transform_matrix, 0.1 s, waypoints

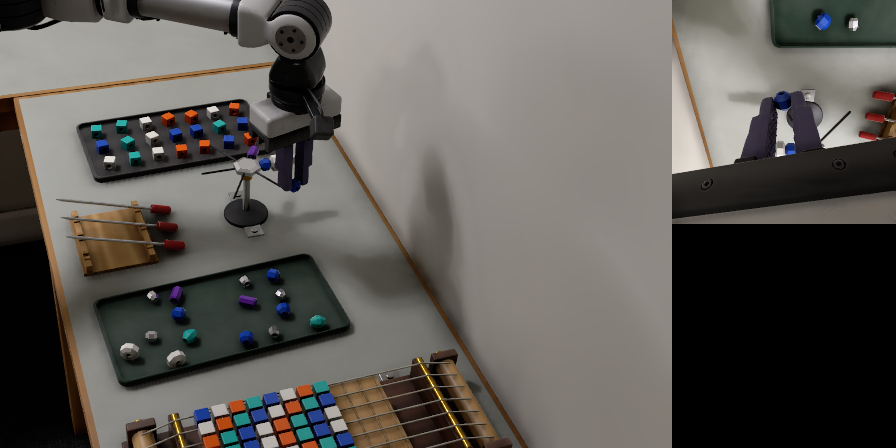R 822 -42 121, 1 -1 -100, -100 -10 -1, 16. Base. Camera 279 -969 930, 43 64 -64, 86 -50 7
matrix: 0.096 -0.995 0.010 0.822 -0.995 -0.096 -0.006 -0.042 0.007 -0.009 -1.000 0.121; gripper: 0.016
base: 0.000 0.000 0.000

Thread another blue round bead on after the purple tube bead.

matrix: -0.068 -0.998 0.004 0.826 -0.998 0.068 -0.002 -0.015 0.001 -0.004 -1.000 0.124; gripper: 0.000
